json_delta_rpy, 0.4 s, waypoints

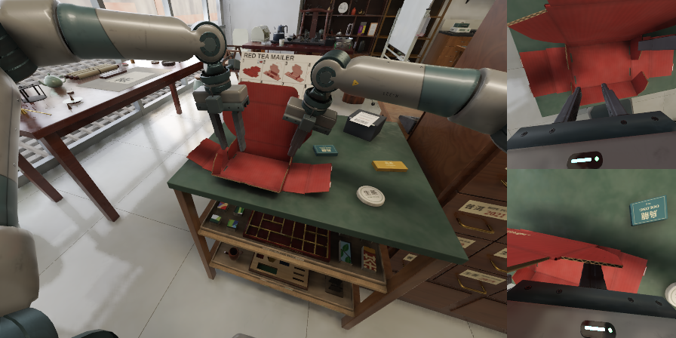R 656 8 72, 16 21 -97, -8 -97 -22, 0. L 588 182 116, 4 -13 -99, -12 -99 13, 50. Base. Head 13 41. Camera 138 19 432, 74 17 -65, 22 -98 0

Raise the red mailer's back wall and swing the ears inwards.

{"right": {"position": {"x": 0.5, "y": 0.5, "z": -3.4}, "rotation": {"roll": -0.1, "pitch": 0.1, "yaw": 0.0}}, "left": {"position": {"x": 0.2, "y": 54.9, "z": -21.5}, "rotation": {"roll": -5.5, "pitch": 0.3, "yaw": -0.2}, "grip": 0.00}, "base": {"forward": 0.1, "left": 0.0, "turn_left": 0.0}, "head": {"pan": 0.1, "tilt": 0.1}}
